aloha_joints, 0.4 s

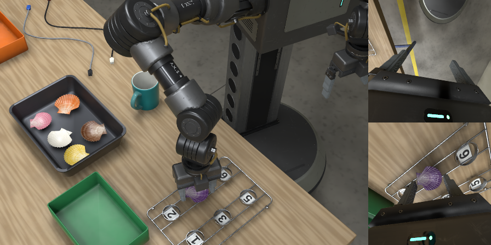R joints -41 123 14 109 -52 14 136, 425 -513 36, 0 2 -100, 12 99 2, 67. L joints 133 -10 -105 104 -56 35 -151, 380 -72 194, 0 0 -100, 0 100 0, 110. Torso joints 626. Base. Camera 997 -795 1111, -57 25 -78, 41 91 -1
[2.315, -0.171, -1.839, 1.815, -0.978, 0.612, -2.639, 1.00, -0.715, 2.139, 0.243, 1.907, -0.904, 0.244, 2.382, 0.61, 0.626, 0.000, 0.000, 0.000]

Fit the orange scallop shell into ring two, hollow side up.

[2.315, -0.170, -1.839, 1.815, -0.978, 0.612, -2.639, 1.00, -0.703, 2.139, 0.241, 1.911, -0.911, 0.249, 2.382, 0.71, 0.626, 0.000, 0.000, 0.000]
